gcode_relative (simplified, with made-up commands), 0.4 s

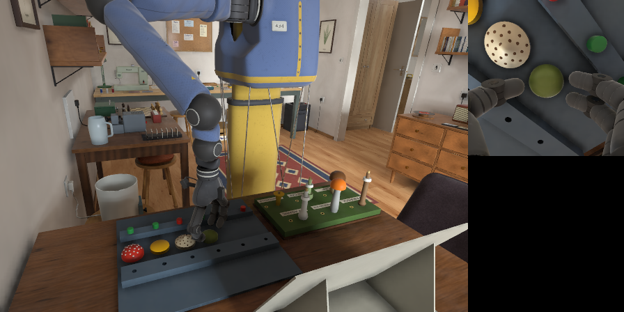R 643 -521 784, -1 1 -100, -67 74 1, 56, tips 0 -40 164, 15 39 166, -15 39 166. Base. Camera 1310 -721 1293, -86 35 -36, 37 93 3

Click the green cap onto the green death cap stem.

G91 G1 X0.4 Y-0.1 Z-13.3 A0.0 B0.0 C0.0 S56.1
